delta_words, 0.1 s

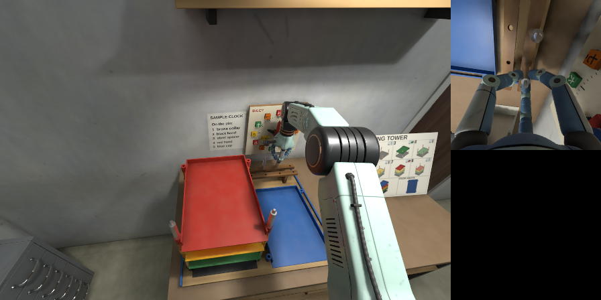R 258 568 602, 0 100 0, 23 0 97, 11, tips 0 -14 147, 11 6 148, -12 7 148. Base. Head -8 40. Camera 710, 0 65 76, 100 0 0

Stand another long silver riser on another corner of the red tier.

R left 3 up 22 near 1 open 7t500527481i467481469m533481469 B500500500
